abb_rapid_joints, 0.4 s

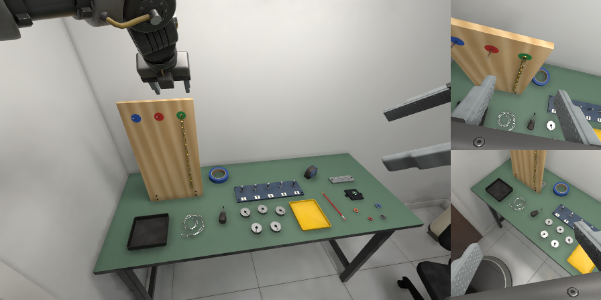R joints 43 111 26 144 -59 44 -50, 290 -328 1433, 60 41 -69, 67 -73 15, 110. L joints 130 -6 -110 64 -66 8 -23, 682 -35 1400, 66 -10 -74, -15 -99 1, 70. Torso joints 869. Camera 133 -25 1580, 77 -23 -59, -28 -96 0
T_ROB_R: MoveAbsJ [43.4,111.0,25.9,144.0,-59.1,44.0,-49.6], vmax, fine, tool0;
T_ROB_R: g_MoveTo 110.0;
T_ROB_L: MoveAbsJ [130.0,-6.3,-109.5,64.5,-65.9,8.4,-23.0], vmax, fine, tool0;
T_ROB_L: g_MoveTo 70.4;
Set_torso [869.1];

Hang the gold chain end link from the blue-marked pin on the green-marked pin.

T_ROB_R: MoveAbsJ [43.5,111.0,25.9,144.1,-59.2,44.1,-49.6], vmax, fine, tool0;
T_ROB_L: MoveAbsJ [130.0,-6.4,-109.5,64.4,-66.0,8.4,-23.0], vmax, fine, tool0;
